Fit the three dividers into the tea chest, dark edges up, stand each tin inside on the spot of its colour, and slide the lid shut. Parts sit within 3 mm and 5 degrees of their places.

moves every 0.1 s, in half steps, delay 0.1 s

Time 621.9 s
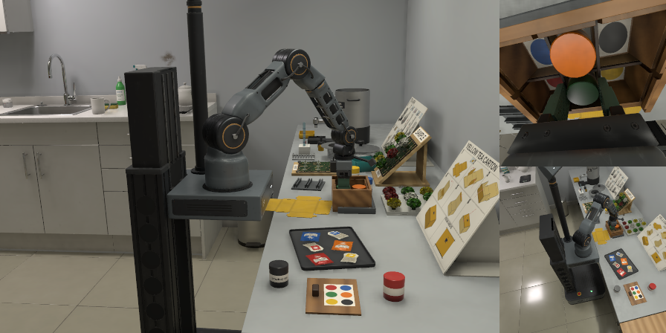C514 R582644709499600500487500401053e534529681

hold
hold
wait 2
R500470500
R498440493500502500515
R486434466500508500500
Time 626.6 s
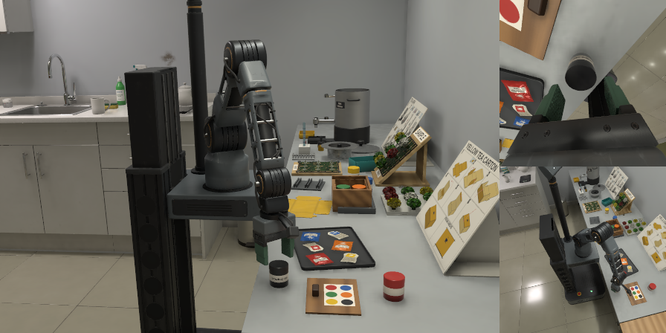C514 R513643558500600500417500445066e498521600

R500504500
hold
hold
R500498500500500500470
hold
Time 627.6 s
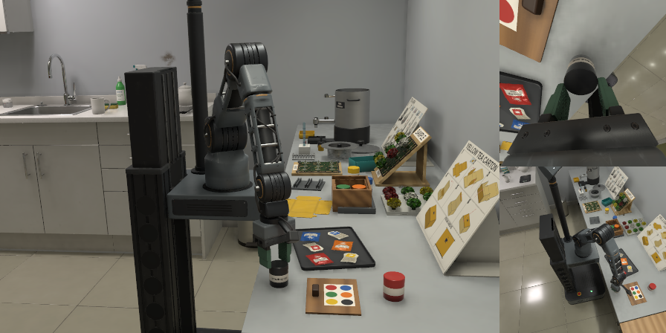C514 R513645558500600500417500445047e499522599

hold
R500482500
R500460500
R500434500
R502416504
R511408519
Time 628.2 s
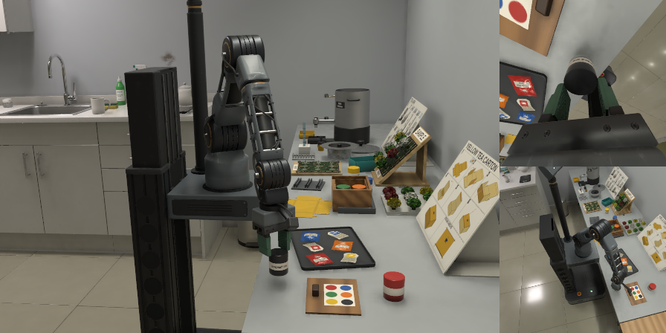C514 R513634558500600500417500445047e497517604

R523414539
R538440561
R548466580
R554484590
R554494592
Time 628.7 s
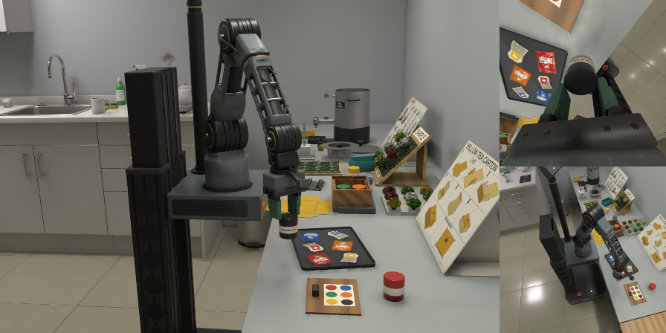C514 R522617573500600499417500445047e495506623

R555500594
R555502594
R555502594
R555502594
R555502594
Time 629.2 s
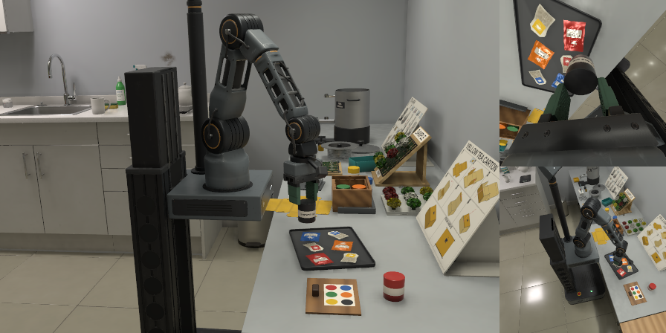C514 R536617599500600499417499445047e496503635

R555500594
R555500594
R555502594
R555502594
R557500592
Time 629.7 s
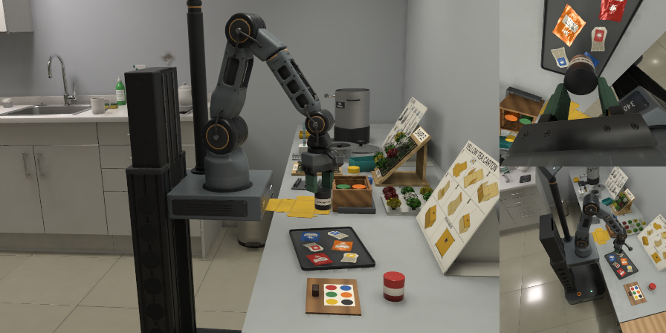C514 R551617624500600499417499445047e499502643

R557500592
R558502593
R557502595
R555502594
R555500594
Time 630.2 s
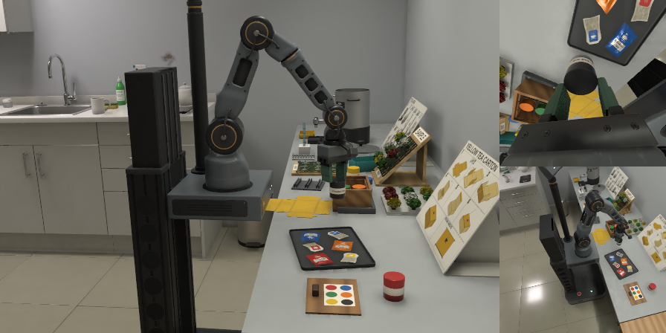C514 R565617650500600499417499445047e507504650

R557500592
R555502594
R557502595
R557502595
R557504592
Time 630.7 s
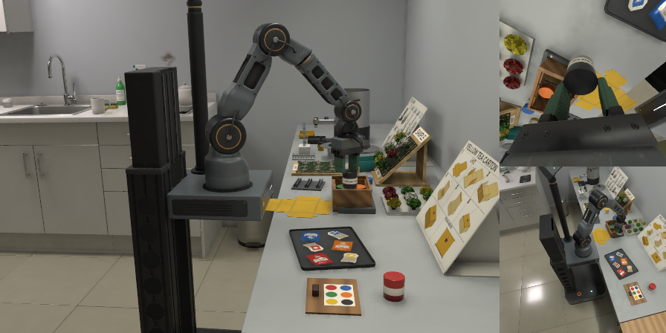C514 R580617675500600499417499445047e518509659

R553510587
R548518577
R534524556
R520528532
R509518515
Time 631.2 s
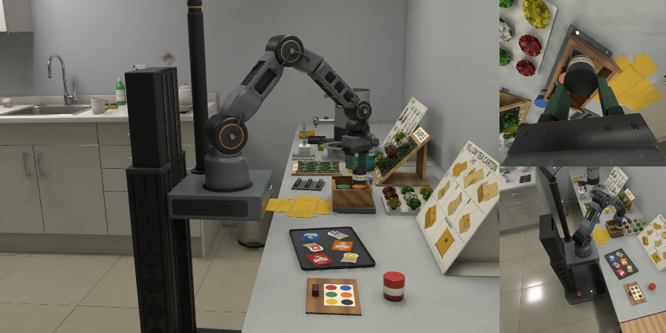C514 R591621695500600500417499445047e528518669

hold
hold
R501500498
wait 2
R500508500
R500516500
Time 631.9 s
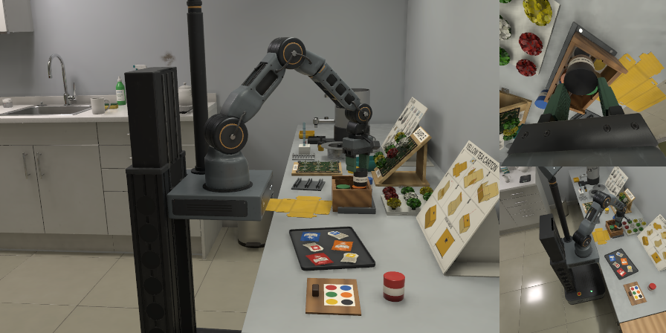C514 R591623696500600500417500445047e530520670

R500528500
R500538500
R500550500
R499554502500502500500
R499550502
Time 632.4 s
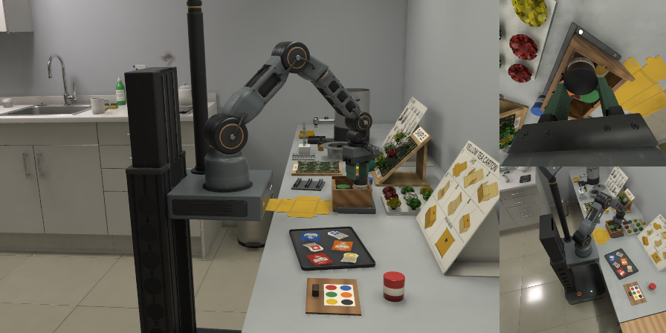C514 R592631696500600500417500445047e534524672

R499540502500500500500
R500524500
hold
hold
hold
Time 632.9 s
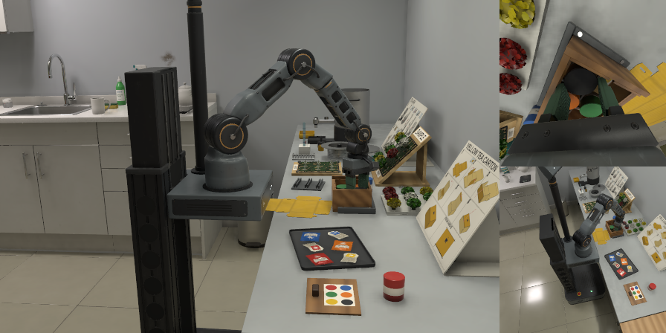C514 R591640696500600500416500445047e537529674

R498500499500500500510
R498500499500500500504
hold
hold
hold
hold
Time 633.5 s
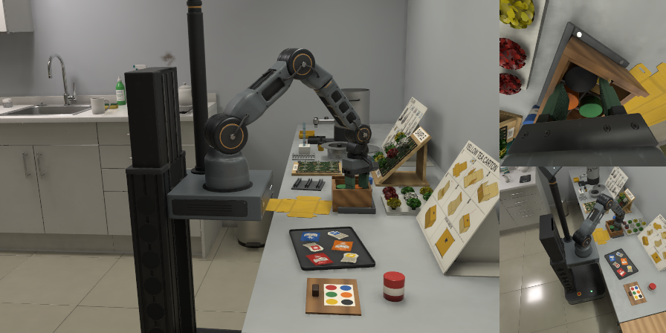C514 R591640696500600500416500445051e537529674

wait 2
R500484500
R502468504500498500520
R506460521500486500500
R513460538500474500500
R516472547500468500500
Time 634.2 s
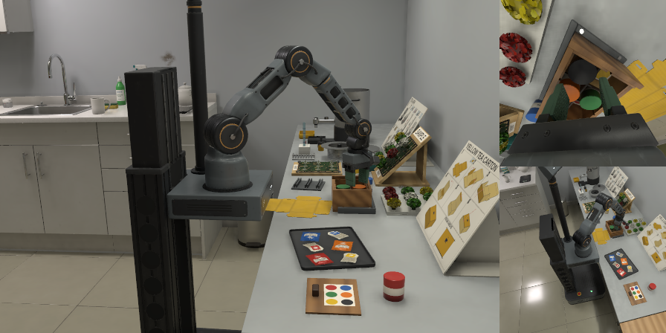C514 R592635698500600500419500442051e535527674

R517484549500464500500
R517494555500462500500
R521496560500462500500
R523498567502460501500
R525500574502462501500
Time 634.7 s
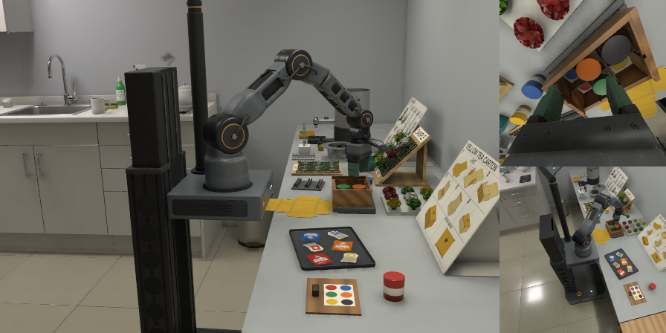C514 R596630712500600500443500418071e536531680

R525500574500462500500
R523502573500462500500
R521504563501462498500
R520506558501462498500
R518510553501464498500
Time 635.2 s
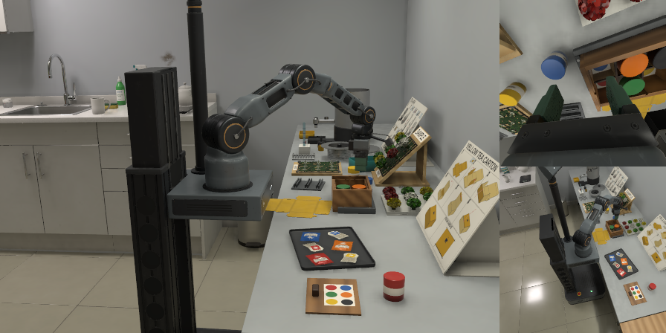C514 R602630732499600500476500403071e539543689

R517518549500468500500
R512524536500476500500
R508524522501484498500
R502514510501490498500
R500506503
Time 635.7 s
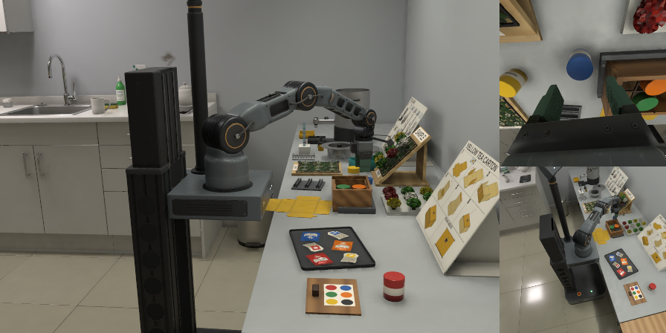C514 R606635743500600500502500400071e542557695

hold
hold
R500512497500506500495
R498528499500510500500
R498538499502510501500
